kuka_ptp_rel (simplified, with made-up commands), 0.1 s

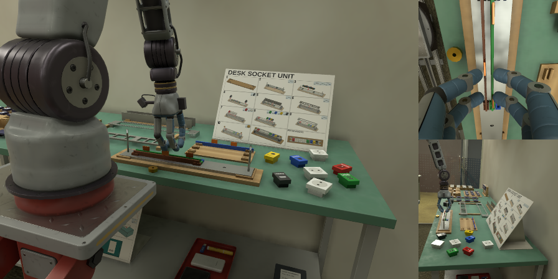R joints 6 17 145 -21 16 14, 616 -58 69, 4 -10 -99, 100 1 4, 13, tips 18 -15 146, 18 15 147, -18 14 147, -18 -14 146. Torso joints 392. Base. Camera -65 -368 322, 91 27 -30, 30 -95 4

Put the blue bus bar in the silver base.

PTP_REL {A1 0.95, A2 1.32, A3 -3.19, A4 1.58, A5 1.84, A6 -2.65}
GRIP(13.3)
